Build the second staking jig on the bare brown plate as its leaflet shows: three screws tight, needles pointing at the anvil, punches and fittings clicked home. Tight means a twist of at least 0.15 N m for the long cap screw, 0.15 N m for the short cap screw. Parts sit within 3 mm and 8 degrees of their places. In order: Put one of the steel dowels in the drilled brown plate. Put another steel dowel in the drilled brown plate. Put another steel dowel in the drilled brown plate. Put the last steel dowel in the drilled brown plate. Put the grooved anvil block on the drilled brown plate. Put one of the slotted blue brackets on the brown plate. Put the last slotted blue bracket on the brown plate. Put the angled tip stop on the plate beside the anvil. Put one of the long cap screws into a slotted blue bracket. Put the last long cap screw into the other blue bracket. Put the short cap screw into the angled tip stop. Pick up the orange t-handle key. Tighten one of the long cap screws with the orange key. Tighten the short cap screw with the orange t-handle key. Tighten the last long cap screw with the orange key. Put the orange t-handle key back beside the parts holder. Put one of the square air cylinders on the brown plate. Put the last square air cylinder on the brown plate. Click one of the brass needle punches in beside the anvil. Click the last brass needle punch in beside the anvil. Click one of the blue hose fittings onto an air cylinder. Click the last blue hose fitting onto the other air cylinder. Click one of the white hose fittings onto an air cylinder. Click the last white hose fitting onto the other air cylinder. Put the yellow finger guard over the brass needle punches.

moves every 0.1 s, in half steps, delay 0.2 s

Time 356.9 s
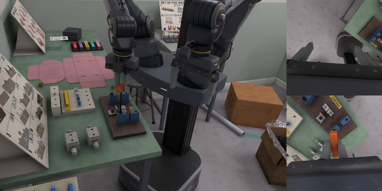C532 R487615444499600499595500470017e464527513 L541591400500600500425500566110e591510457

R500508503
hold
hold
R500502503500546500500
R500502503500592500500
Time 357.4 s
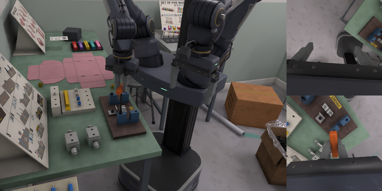C532 R488617443500600499595500470017e464528512 L541591400500600500425500566110e591510457

R500502503500606500500e536480497
R500502503500608500500
R501502504501606502500
R499502506501610502500
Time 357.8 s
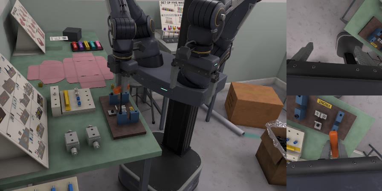C532 R488617443500600499566499425017e468525512 L541591400500600500425500566110e591510457

R499502506501610502500
R499502506501610502500
R499502506501610502500
R499502506503608500500
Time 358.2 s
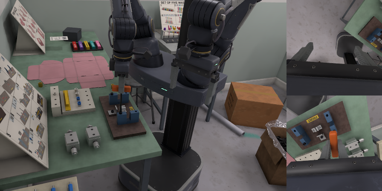C532 R488617443499600499492499400017e475522512 L541591400500600500425500566110e591510457

R498502507503610500500
R498502507503610500500
R499502506503610500500
R499502506503608500500
